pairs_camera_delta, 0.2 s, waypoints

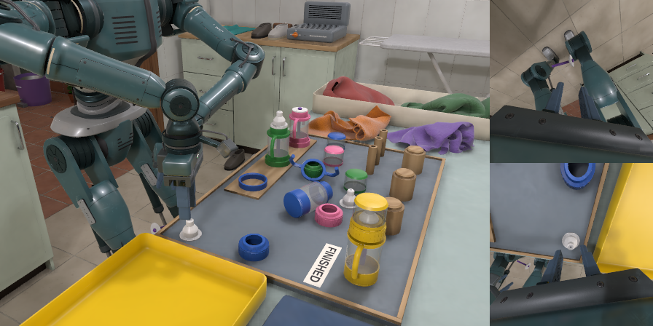R -108 82 790, 0 90 43, -10 43 -90, 34. L -210 56 1131, -35 73 59, -91 -11 -40, 30. Base. Camera 1291, 0 -90 -43

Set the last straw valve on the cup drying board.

R: position x=+0 y=+0 z=+0 | L: position x=-6 y=+22 z=+15 rotation rx=+2.4 ry=-7.9 rz=-2.0 | base forward=+0 left=+0 turn_left=+0.0
